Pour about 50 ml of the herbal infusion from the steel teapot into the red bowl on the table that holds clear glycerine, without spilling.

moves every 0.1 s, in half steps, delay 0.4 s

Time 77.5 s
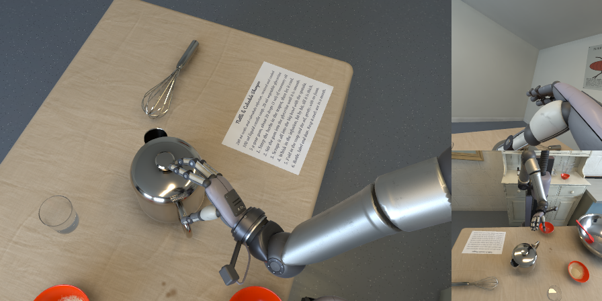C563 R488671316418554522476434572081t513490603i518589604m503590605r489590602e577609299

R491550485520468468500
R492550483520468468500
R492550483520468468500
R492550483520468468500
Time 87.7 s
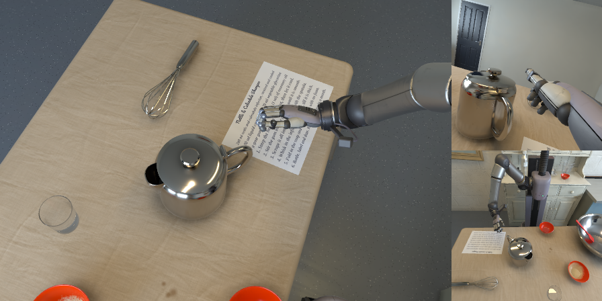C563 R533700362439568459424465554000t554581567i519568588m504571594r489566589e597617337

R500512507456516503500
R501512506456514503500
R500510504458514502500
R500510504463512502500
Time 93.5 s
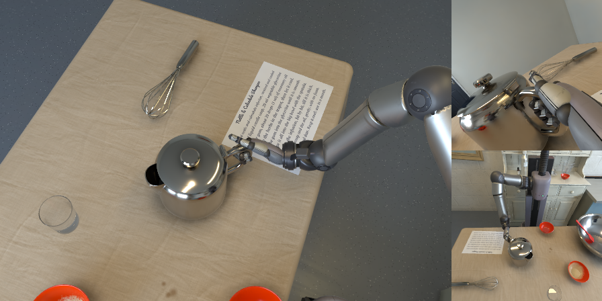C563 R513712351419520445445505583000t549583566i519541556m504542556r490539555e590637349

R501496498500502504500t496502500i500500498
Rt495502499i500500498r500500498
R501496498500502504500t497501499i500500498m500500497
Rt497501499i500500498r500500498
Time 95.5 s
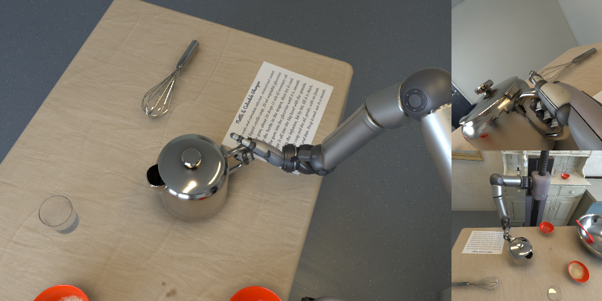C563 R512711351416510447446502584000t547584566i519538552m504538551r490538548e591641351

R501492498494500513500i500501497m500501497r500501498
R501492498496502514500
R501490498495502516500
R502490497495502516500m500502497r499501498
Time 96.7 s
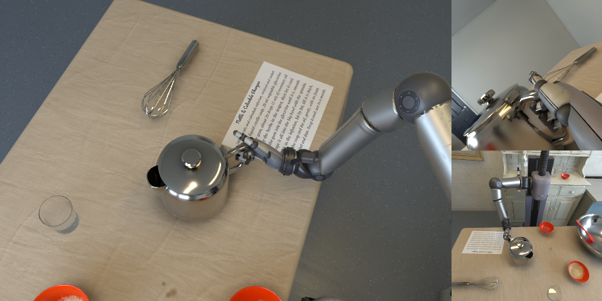C563 R512709352414493450449499586000t546584566i520538552m505536545r490536545e592648353

R501476498493504519500r500501498
R501470498493504519500
R501462498494504517500r499502498
R500454496495504516500r499502498
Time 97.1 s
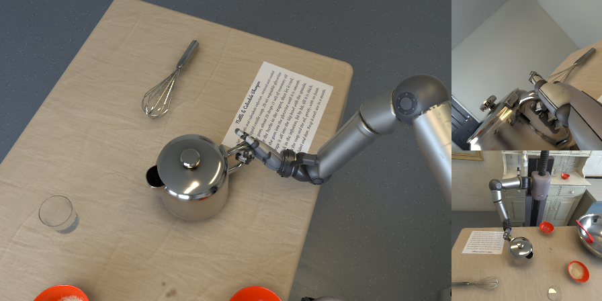C563 R512707352413485453452498588000t546584566i520537552m505536545r490536544e592650354

R500450496496502514500
R502448497495502511500r500502498
R501450498
R502456497496502510500r500502498
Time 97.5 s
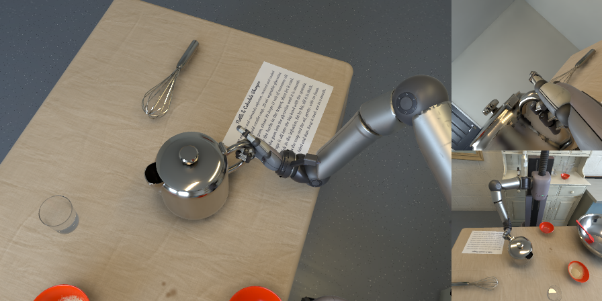C563 R512703353413477455455498589000t546584566i520538552m505536544r490535542e593650354

R502468497
Rr499502498
hold
R500492496i499501496
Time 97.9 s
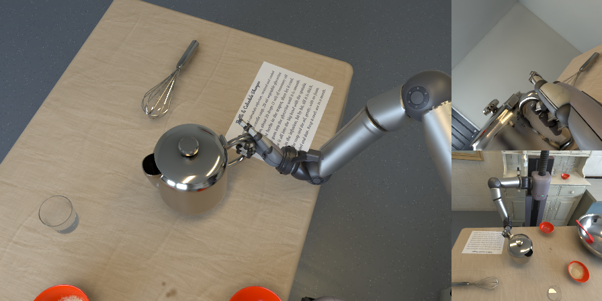C563 R512697353414474457456498590000t546584566i520537552m505536544r490535541e596647354

hold
hold
R499488497502496508500
R500486500502492508500
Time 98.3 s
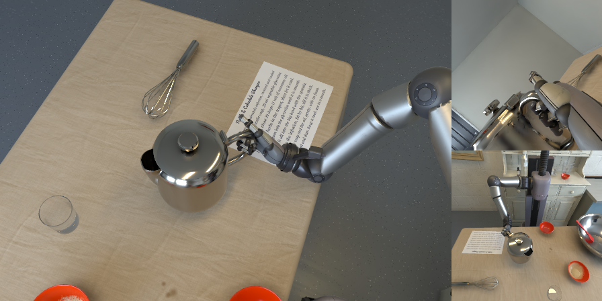C563 R512694353413473458456499590000t546584566i520537552m505536544r490534540e597645354

R498482503505486508500
R497480505505482508500
R494478506507478507500
R494478506508476505500
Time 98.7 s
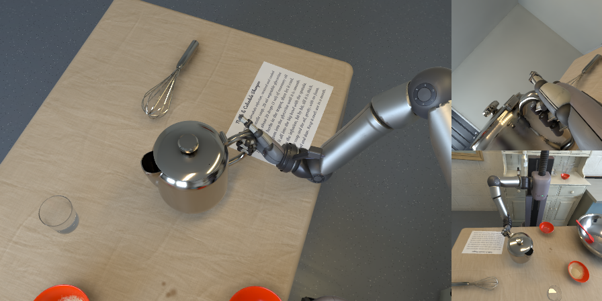C563 R512694353414473456455498589000t546584566i520537552m505535544r490534539e597645354

R492478505507470504500
R492478505506466506500
R491482504504464505500
R488486500502462504500
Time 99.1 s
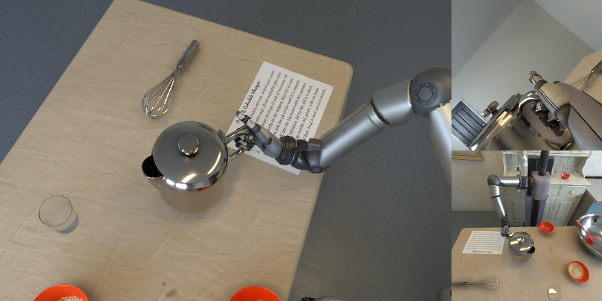C563 R511692354419475446446494584000t546584566i520537552m505535544r490534539e597644354

R488486497501462503500
R488486492501462503500i500502496
R488482490501462503500
R485480486502462501500
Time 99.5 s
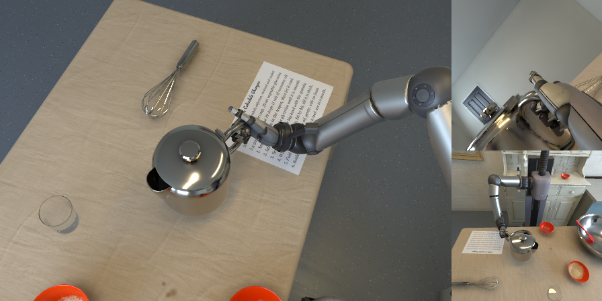C563 R509690355432478430431491571000t546584566i520537551m505535544r490534539e594643353

R483476482504462500500
R482474477507462500500
R484474473508462498500
R485472471510464499500
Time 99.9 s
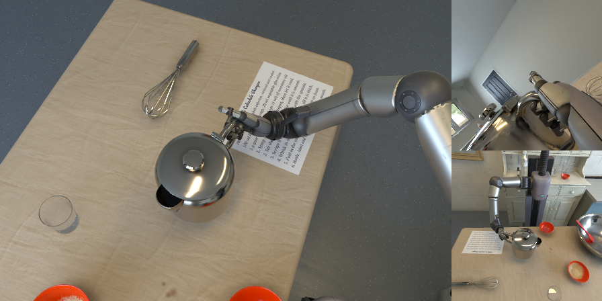C563 R508689354449481416416490554000t546584566i520537551m505535544r490534539e588645351

R485472467511466498500
R488472464514466500500
R487472461517468499500
R489474458517468499500
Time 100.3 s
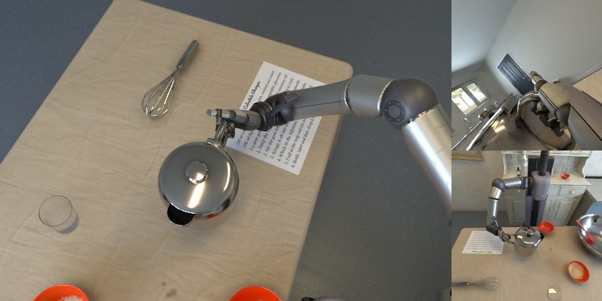C563 R505686350468488406406490533000t546584566i520537551m505535544r490534539e582646348

R490476456519468500500
R494476454518468502500
R497478453519468503500
R501478451521470504500
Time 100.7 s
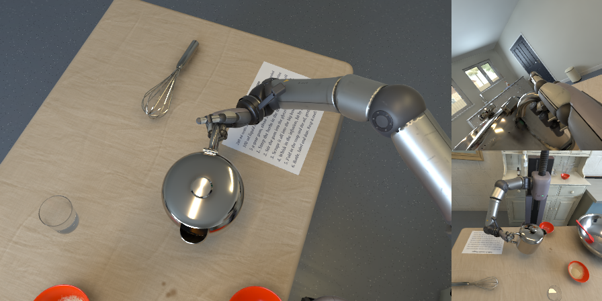C563 R503683345485498401402490515000t546584566i520537551m505535544r490534539e578646345

R503480450521470504500
R506480449522470507500
R509482449522472507500
R510484447522474507500
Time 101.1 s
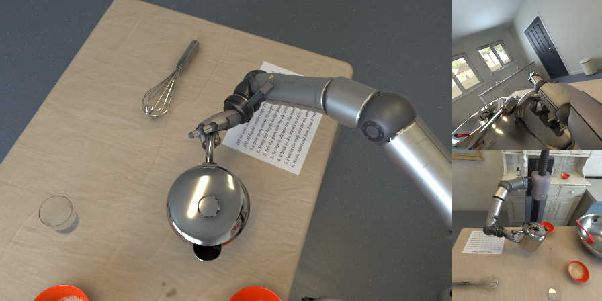C563 R502681337506513401401490492000t546584566i520537551m505535544r490534539e572645340

R512486448525478506500
R513490449525484506500e498456470
R514492452523490508500e507450471
R515494458521494508500e510452473
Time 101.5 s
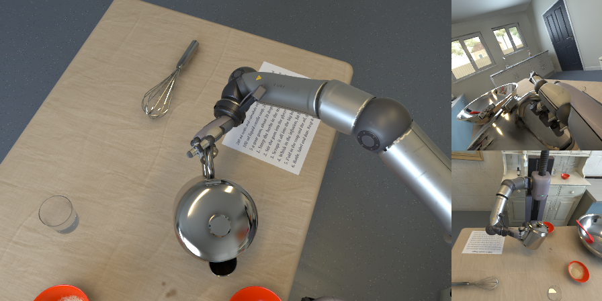C563 R503679329522528407404489474000t546584566i520537551m505535544r490534539e569641335

R515494462517498506500e512454474
R512494470516500505500e511462476
R509492475511500505500e509470482
R507492481508500505500e508480488
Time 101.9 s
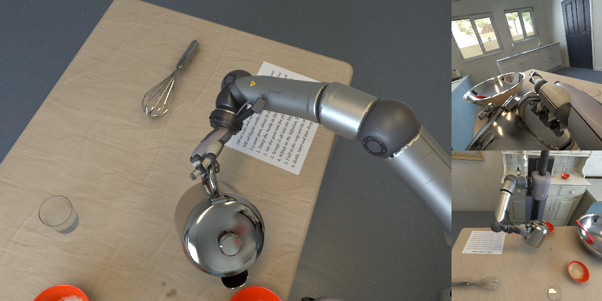C563 R505679322529541414407491465000t546584566i520536551m505535544r489534539e569635331

Re504488493
R504494493503500499500
hold
hold
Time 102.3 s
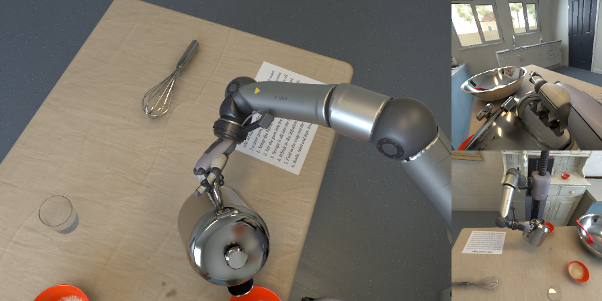C563 R507680317528551419408492463000t546584566i520536551m505535544r489534539e571627326

hold
R501492498498500499500
hold
hold
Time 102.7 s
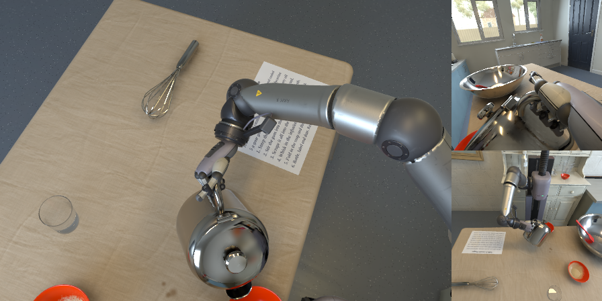C563 R507680316528553420408492462000t546584566i520536551m505535544r489534539e571626325

R504492498500500500500
R504492498
hold
hold
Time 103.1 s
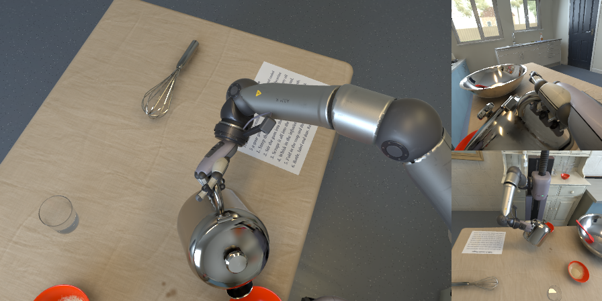C563 R507680316528553420408493462000t546584566i520536551m505535544r489534539e571626325

hold
hold
hold
hold
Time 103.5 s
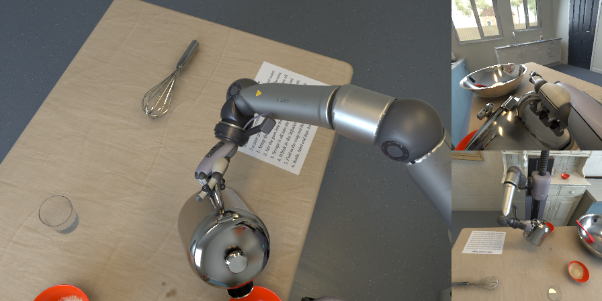C563 R507680316528554421408493462000t546584566i520536551m505535544r489534539e571626325

hold
hold
hold
hold
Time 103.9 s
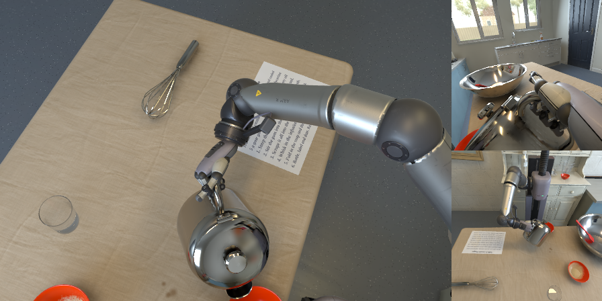C563 R507680316528554421408493462000t546584566i520536551m505535544r489534539e571626325

hold
hold
hold
hold
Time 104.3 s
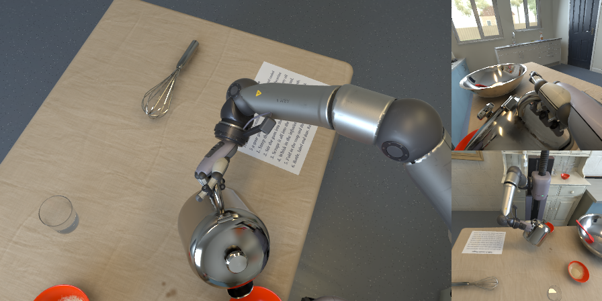C563 R507680316528554421408493462000t546584566i520536551m505535544r489534539e571626325

hold
hold
hold
hold
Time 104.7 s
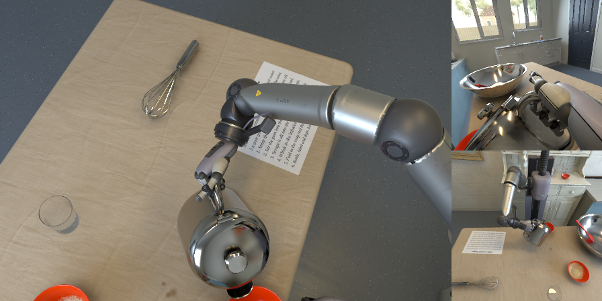C563 R507680316528554421408493462000t546584566i520536551m505535544r489534539e571626325

hold
hold
hold
hold
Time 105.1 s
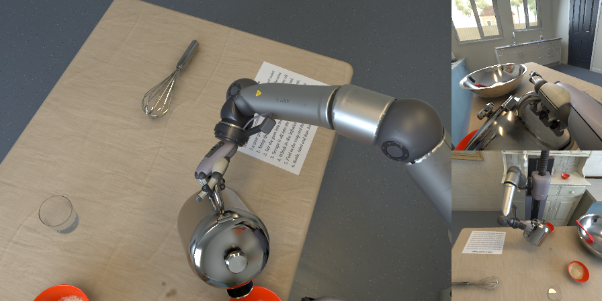C563 R507680316528554421408493462000t546584566i520536551m505535544r489534539e571626325

hold
R503492495500500500500e504500505
R503492492502500501500e503496502
R505492489503500502500e505492496
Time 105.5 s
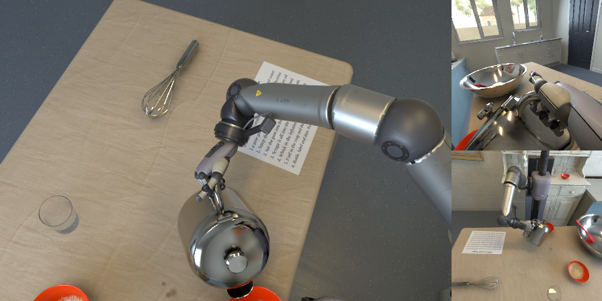C563 R507680316528554421408493462000t546584566i520536551m505535544r489534539e571626325

R506494483505500503500e505486492
R508494477508500503500e507480485
R509494470512500503500e508474479
R513492465514498504500
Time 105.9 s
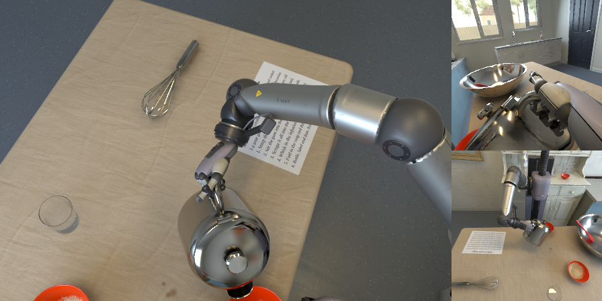C563 R507680315528554421408494462000t546584566i520536551m505535544r489534539e571625324

R515492462516500505500
R515492462517500506500
R513490465517500506500
R510488469516500505500
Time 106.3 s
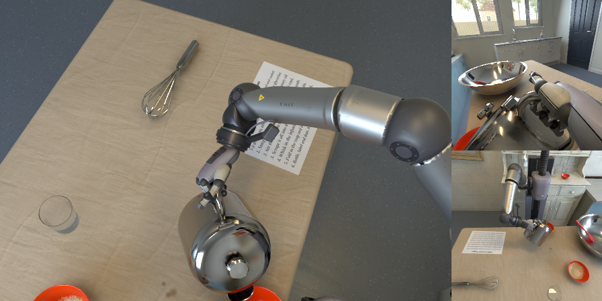C563 R508680312528558424408494462000t546584566i520536551m505535544r489534539e572622322

R509486475514500504500
R508486479513500506500
R508486484511500505500
R506486487510500504500
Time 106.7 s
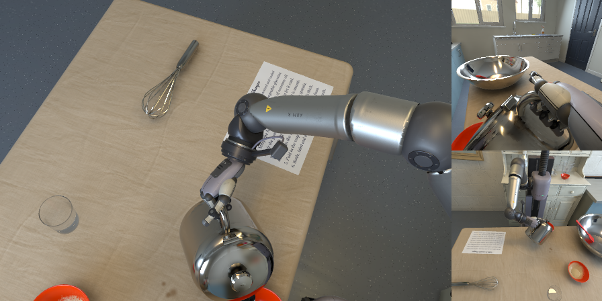C563 R510680306526567431408496461000t546584566i520536551m505535544r489534540e575615315

R504488490
hold
R502492497502500501500
hold
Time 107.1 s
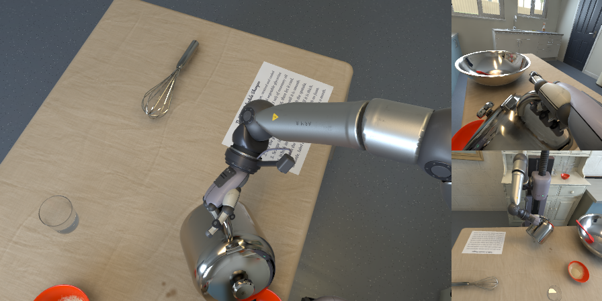C563 R511680303524573436408496461000t546584566i520536551m505535544r489534540e577612311

hold
hold
hold
hold
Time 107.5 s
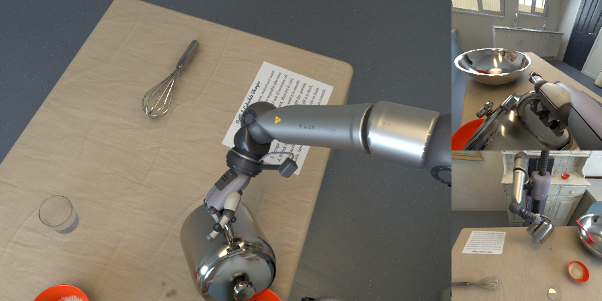C563 R511679302524574437408497461000t546584566i520536550m505535544r489534540e577611310

R504492498
hold
hold
hold
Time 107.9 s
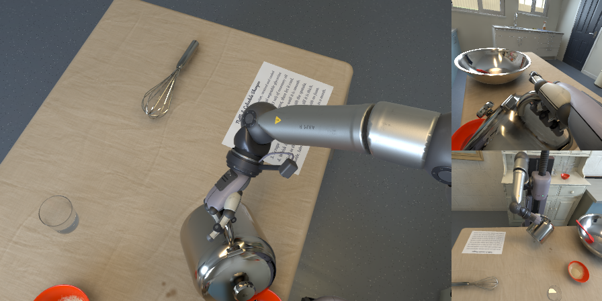C563 R511679302524574438408497461000t546584566i520536550m505535544r489534540e577611310

hold
hold
hold
R498496506494500498500
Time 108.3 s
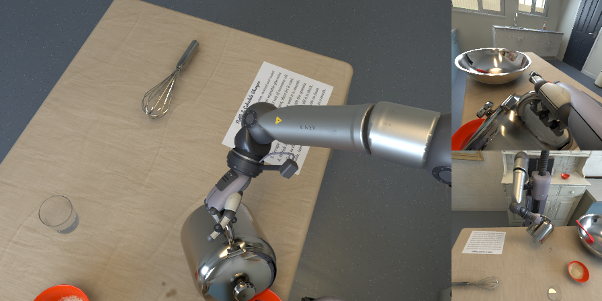C563 R511679302524574438408497461000t546584566i520536550m505535544r489534540e577611310

R495500516488500497500
R493502522483500496500
R495500523483500496500
R496496517486500496500
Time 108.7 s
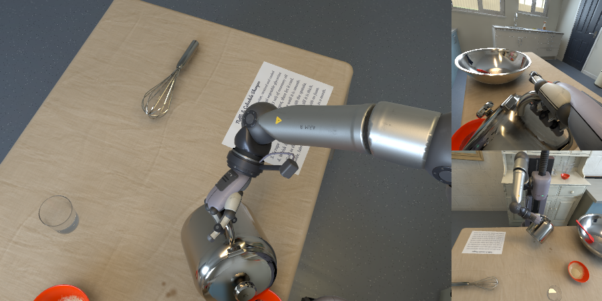C563 R511679302524574438408497461000t546584566i520536550m505535544r489534540e577612310

R497494512490500496500
R498492506494500498500
R500494504496500500500
R501492503496500500500
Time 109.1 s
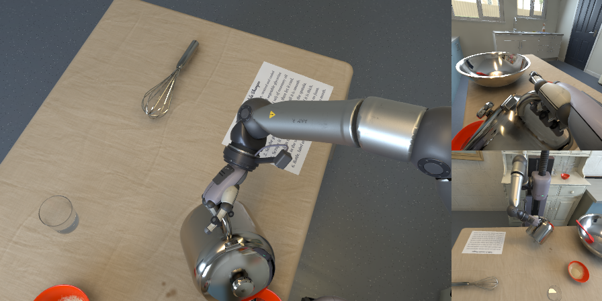C563 R510680305526568431408496461000t546584566i520536550m505535544r489534540e575616315

hold
hold
hold
hold
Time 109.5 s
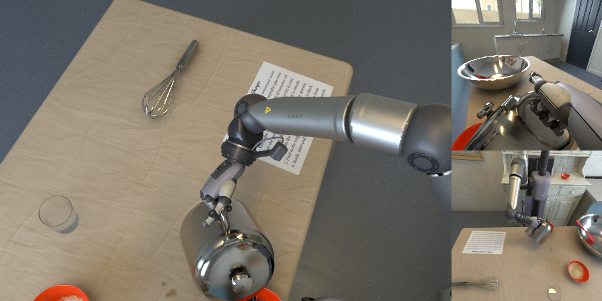C563 R510680307527565429408496461000t546584566i520536550m505535544r489534540e574617317

hold
hold
hold
hold
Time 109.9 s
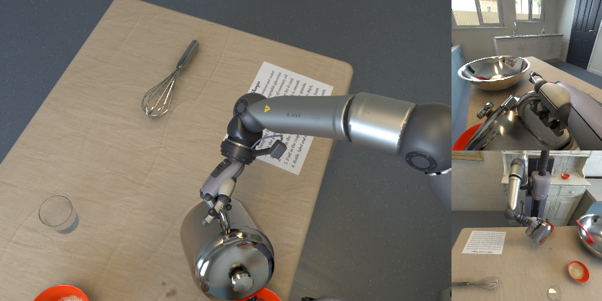C563 R510680307527564428408496461000t546584566i520536550m505535544r489534540e574618317

hold
hold
hold
hold
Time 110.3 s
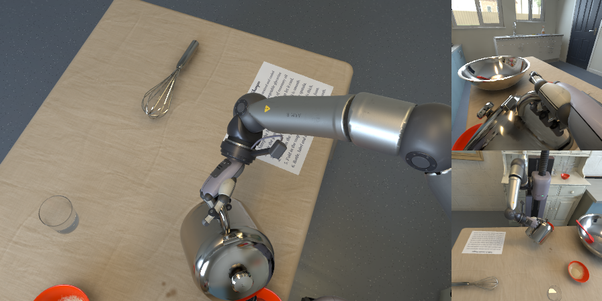C563 R510680307527564428408496461000t546584566i520536550m505535544r489534540e574618317

hold
hold
hold
hold
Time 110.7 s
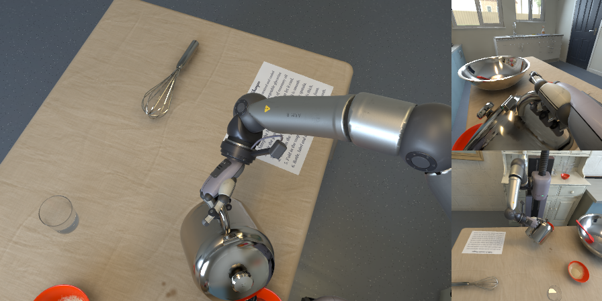C563 R510680307527564428408496461000t546584566i520536550m505535544r489534540e574618317

hold
hold
hold
hold
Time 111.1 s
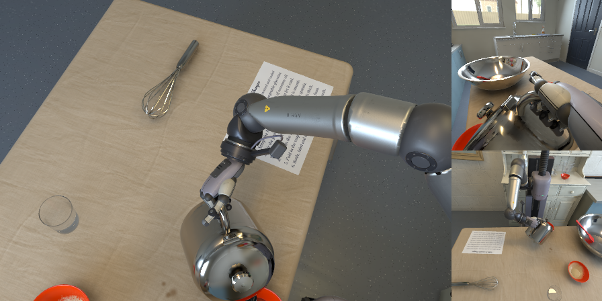C563 R510680307527564428408496461000t546584566i520536550m505535544r489534540e574618317

R499492502
R496492507497500501500
R489494514
R484494521496500500500
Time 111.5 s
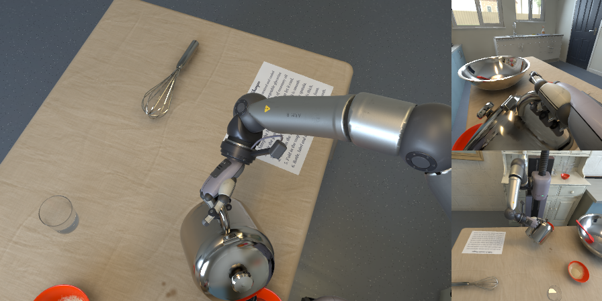C563 R510680307527564428408496461000t546584566i520536550m505535544r489534540e574618317

R479494529494500498500
R472492537494500498500
R466492542494500498500
R464492546494500498500
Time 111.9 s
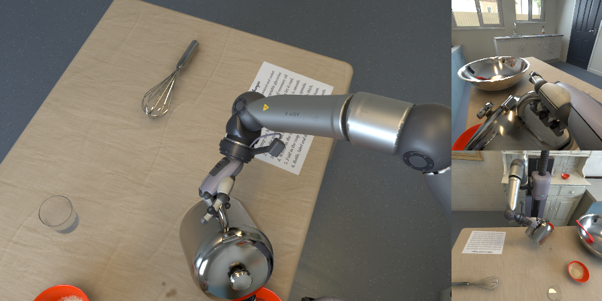C563 R509680308528563428408496461000t546584566i520536550m505535544r489534540e573619318

R465494544
R467494541496502500500
R473492535
R478492527
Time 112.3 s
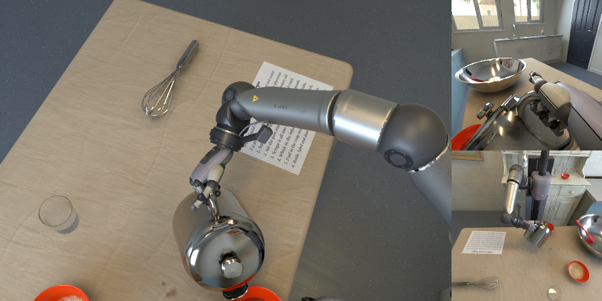C563 R503680315529561426408496461000t546584566i520536550m505535544r489534540e568628323

R486492517
R492492509
hold
R500492500
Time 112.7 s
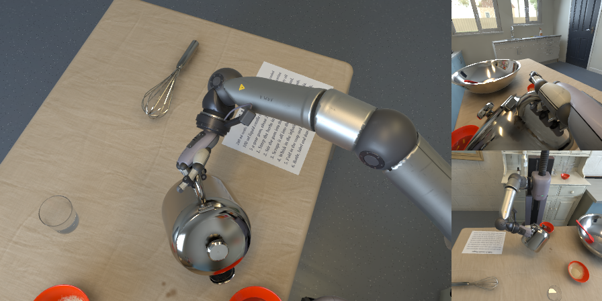C563 R497680322529559424408496462000t546584566i520536550m505535544r489534540e565637326

hold
hold
hold
hold
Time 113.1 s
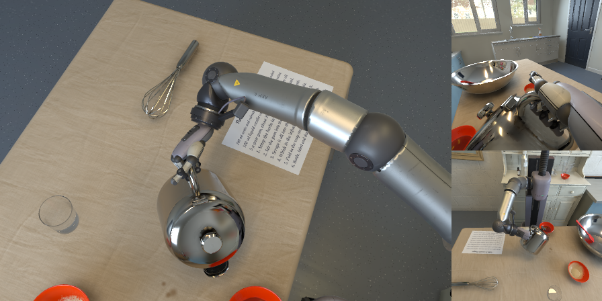C563 R496680324528559424408495462000t546584566i520536550m505535544r489534540e564640327

hold
hold
hold
hold
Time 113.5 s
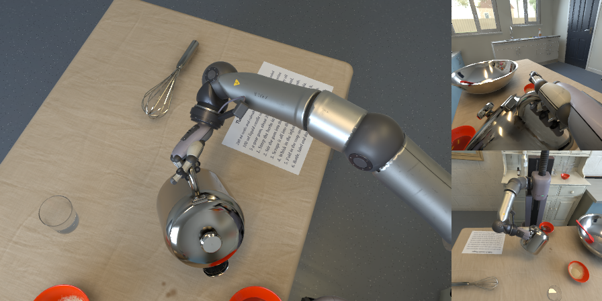C563 R496680325528559424408495462000t546584566i520536550m505535544r489534540e564640327

hold
hold
hold
hold
